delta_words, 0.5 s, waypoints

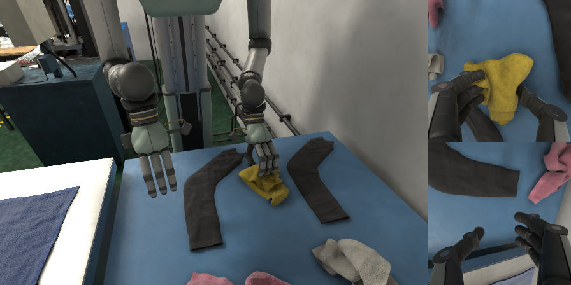R -134 397 353, 14 93 -35, 33 -37 -87, 50, tips 0 -35 145, 23 32 146, 0 33 147, -23 33 146. L 134 501 492, 9 83 -55, -42 53 74, 50, tips 0 35 145, 23 -33 146, 0 -33 146, -23 -33 146. Base. Camera 1378, -1 62 78, 100 2 0

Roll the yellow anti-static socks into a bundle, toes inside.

R right 0 open 1t500499500i500501500m500500500r500500500 L left 1 away 2 tipnear 6 tipright 1 close 1t500500500i500500500m500501500r500501500 B500500500
